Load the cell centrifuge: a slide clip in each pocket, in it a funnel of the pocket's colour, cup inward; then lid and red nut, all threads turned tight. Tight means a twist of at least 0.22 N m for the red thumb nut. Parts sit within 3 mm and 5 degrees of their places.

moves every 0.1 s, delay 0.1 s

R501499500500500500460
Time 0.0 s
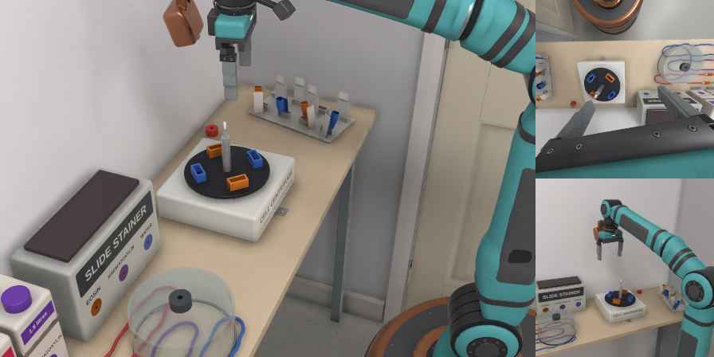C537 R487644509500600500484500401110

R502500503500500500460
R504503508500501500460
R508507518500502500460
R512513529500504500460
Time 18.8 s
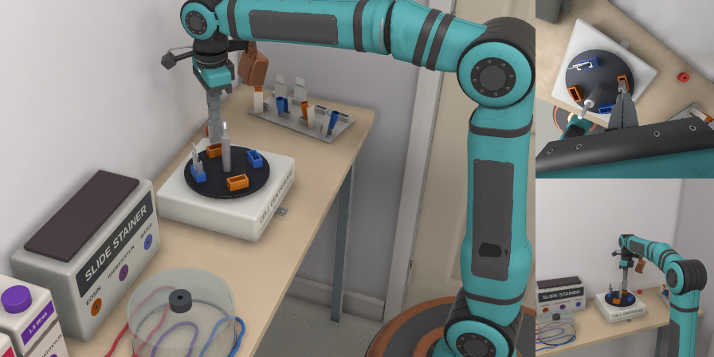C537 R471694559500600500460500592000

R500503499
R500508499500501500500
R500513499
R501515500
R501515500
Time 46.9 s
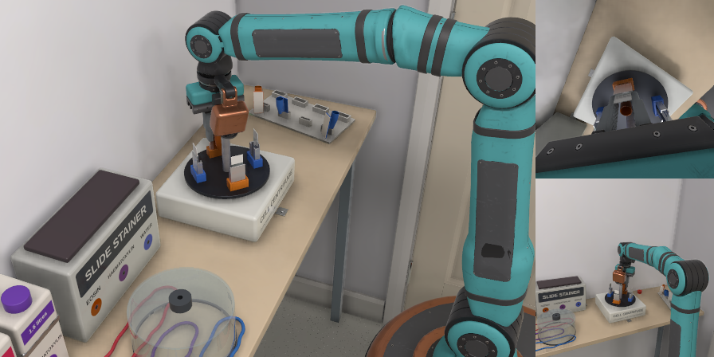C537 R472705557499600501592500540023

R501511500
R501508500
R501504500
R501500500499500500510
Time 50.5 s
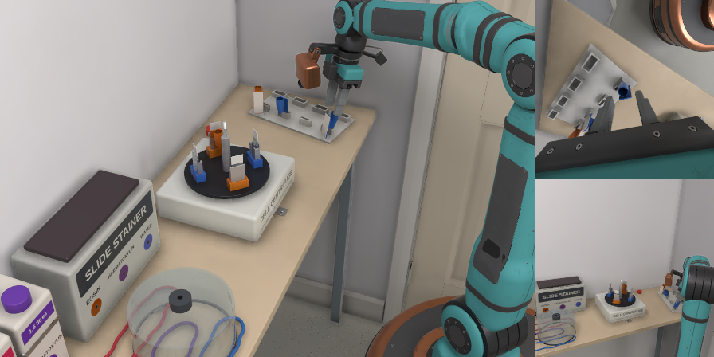C537 R539717606483598494536501407037

R500502499
R499506499
R498512498
R498516498
R498516498
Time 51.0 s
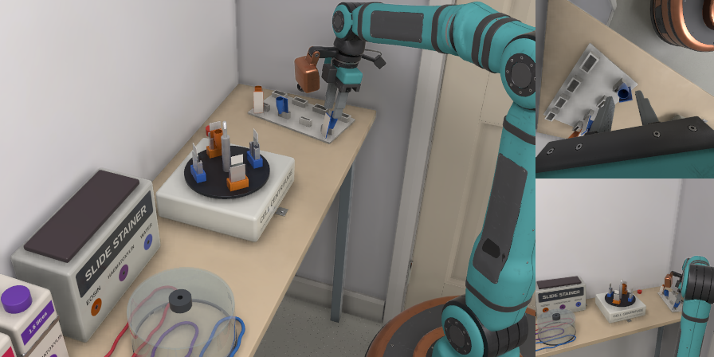C537 R538720606483598494536501407037

R499512498
R499506498
hold
hold
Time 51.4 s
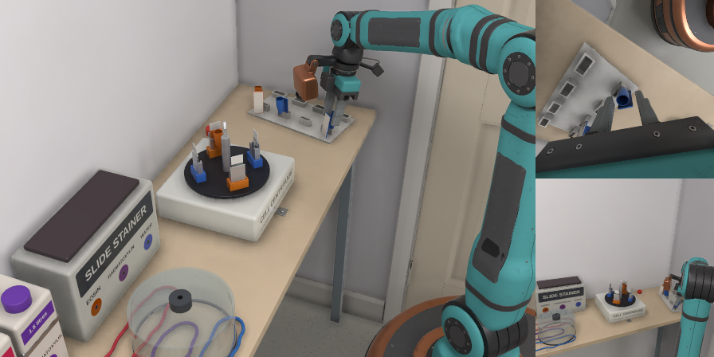C537 R537725605483598494536501407037

R501499499500500500462
hold
hold
hold
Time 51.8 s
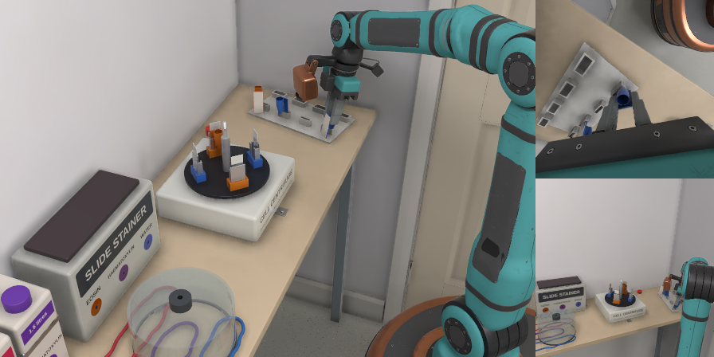C537 R537725605483598494536500407024

R501498500
R502493500
R503486500
R503472499
R502459498
R497447495500499499500
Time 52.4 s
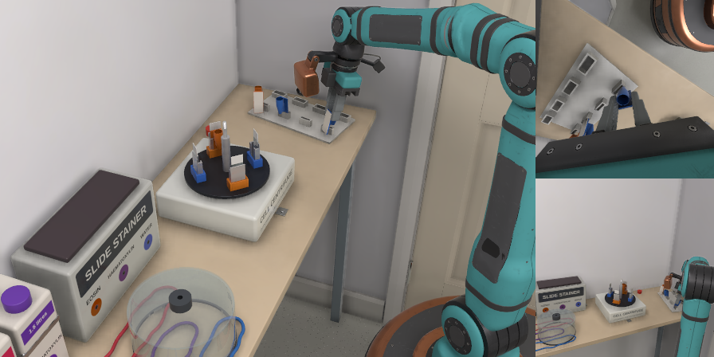C537 R538719606483598494536500407024

R491442489
R480445481500499498500
R472452473501500498500
R464462466501500498500
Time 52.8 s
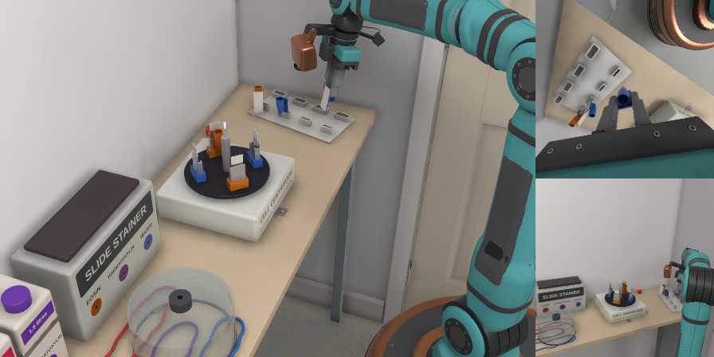C537 R534700601485599494537500407024

R459469461501500498500
R456476459501499498500
R455479458501499498500
R455480458500499498500
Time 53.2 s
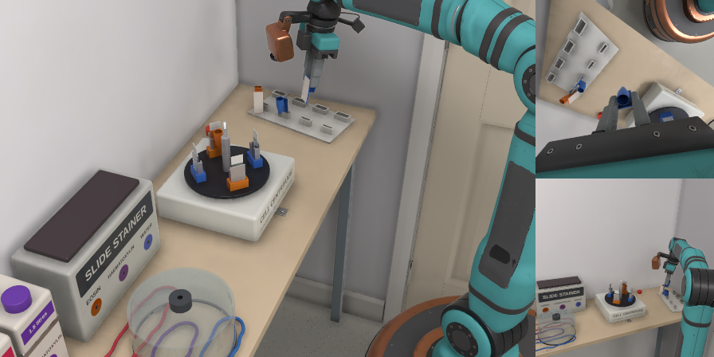C537 R521690590488599496537500407024

R455480459500500498500
R455480459500500498500
R455480458501499498500
R455480458501499498500
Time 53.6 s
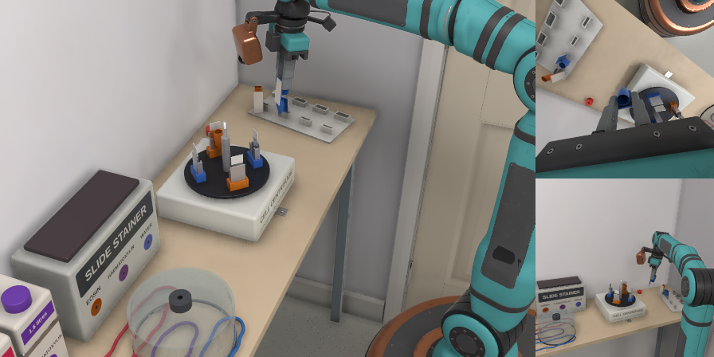C537 R503683574492600497538500407024

R455480458501499497500
R455481458
R455481458501500497500
R455481459501500498500
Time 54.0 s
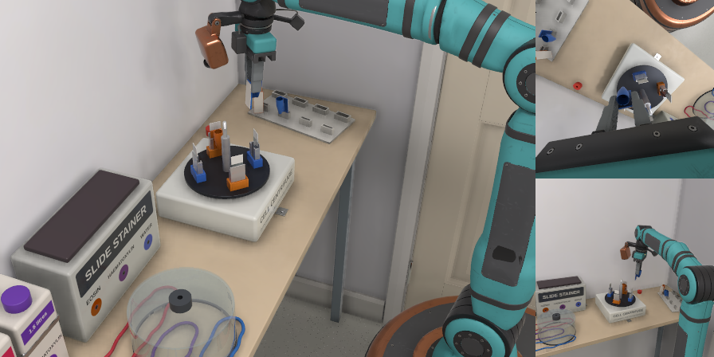C537 R489677561495600498539500408024

R455483459501499498500
R458493462500499498500
R463505465500499498500
R473522474500500498500
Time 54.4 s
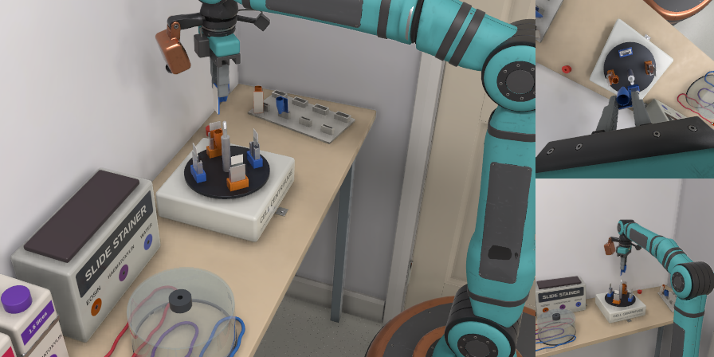C537 R472672545499600500539500408024

R482532483
R492532491
R498523496
R500512498
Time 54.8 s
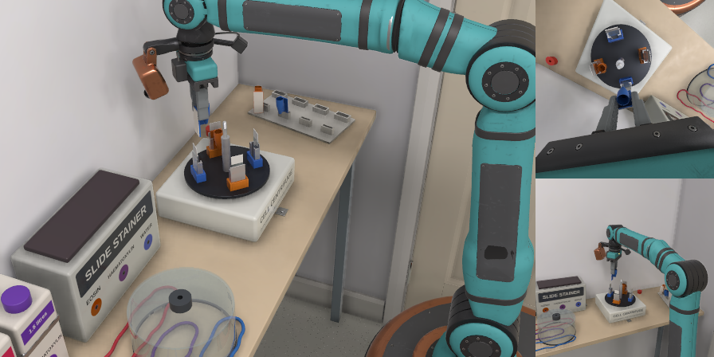C537 R466681539500600500539500408024

hold
hold
R501499500
hold
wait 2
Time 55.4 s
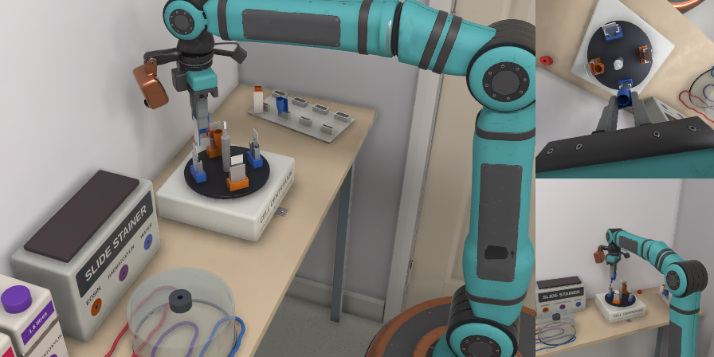C537 R466684539500600500539500408024

R501505499
R500511499
R499519499
R498522499
R498522499
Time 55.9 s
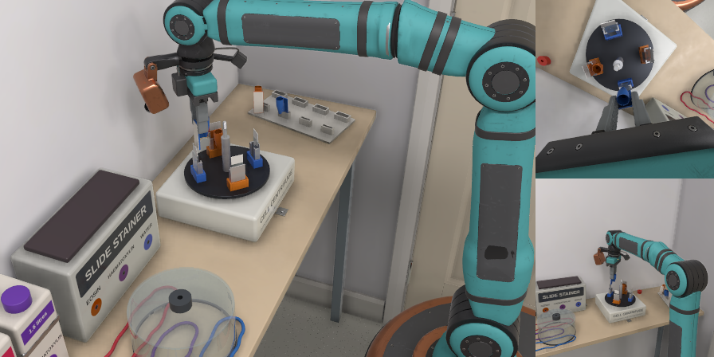C537 R465688539500600500539500408024

R499518499
R500517499
R501518499
R501520499
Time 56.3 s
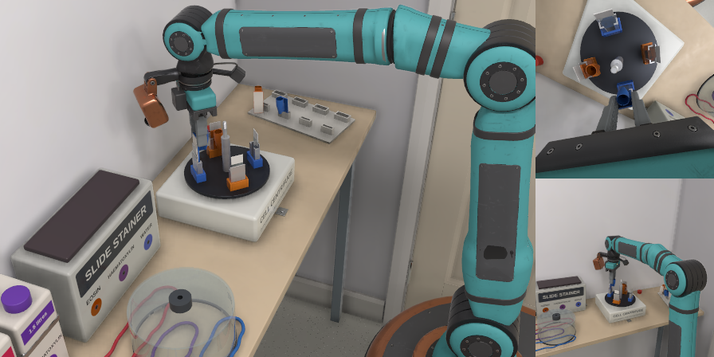C537 R465696538500600500539500408024

R501521500
R501521500
R501521500
R501520500
